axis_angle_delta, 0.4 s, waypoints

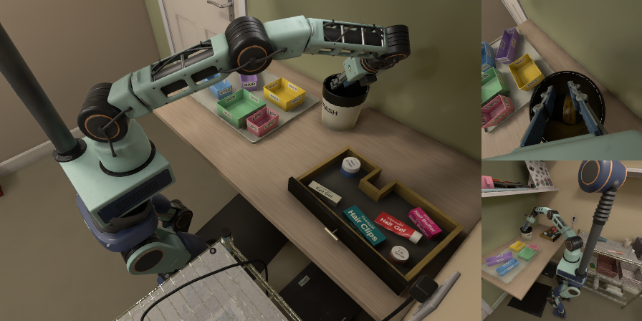R 700 -197 141, 29 57 -77, 89 -45 0, 33. Base. Camera -81 -650 712, 41 54 -73, 75 -65 -7

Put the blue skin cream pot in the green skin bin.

position: -0.6 -0.6 5.6; rotation: -0.01 -0.02 -1.00 3.0; gripper: 3.6
base: 0.0 0.0 0.0
